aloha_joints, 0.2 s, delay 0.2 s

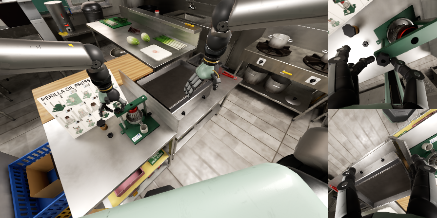R joints -41 138 42 107 -69 29 56, 514 -302 332, 0 0 -100, 0 100 0, 126, tips 0 -75 145, 23 74 147, 0 74 147, -23 74 147. L joints 113 20 -125 89 -64 22 -117, 581 135 225, -1 0 -100, -10 -100 0, 37, tips 0 29 145, 23 -79 145, 0 -26 147, -23 -78 145. Torso joints 855. Base. Camera 131 -19 726, 61 -15 -78, -24 -97 0
[1.979, 0.342, -2.181, 1.558, -1.113, 0.388, -2.051, 0.29, 0.000, 0.029, 0.145, 0.023, -0.079, 0.145, 0.000, -0.026, 0.147, -0.023, -0.078, 0.145, -0.722, 2.407, 0.731, 1.873, -1.200, 0.505, 0.974, 1.00, 0.000, -0.075, 0.145, 0.023, 0.074, 0.147, 0.000, 0.074, 0.147, -0.023, 0.074, 0.147, 0.855, 0.000, 0.000, 0.000]

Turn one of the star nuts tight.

[1.896, 0.384, -2.043, 1.540, -1.237, 0.309, -1.167, 0.31, 0.000, 0.030, 0.145, 0.023, -0.099, 0.132, 0.000, -0.028, 0.147, -0.023, -0.099, 0.132, -0.723, 2.407, 0.731, 1.874, -1.200, 0.504, 0.976, 1.00, 0.000, -0.075, 0.145, 0.023, 0.074, 0.147, 0.000, 0.074, 0.147, -0.023, 0.074, 0.147, 0.856, 0.000, 0.000, 0.000]
